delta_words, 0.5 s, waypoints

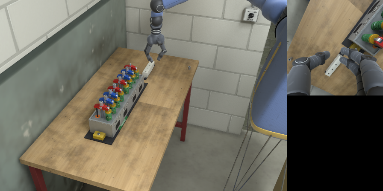R 78 963 1712, -1 100 -1, -98 -1 -21, 28, tips 0 -26 177, 15 25 178, -15 24 178. Base. Camera 1162, 0 60 80, 100 0 0

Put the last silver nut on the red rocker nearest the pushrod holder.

R right 94 down 40 away 69 ccw 33 open 1t500500500i500500500m500500500 B500500500
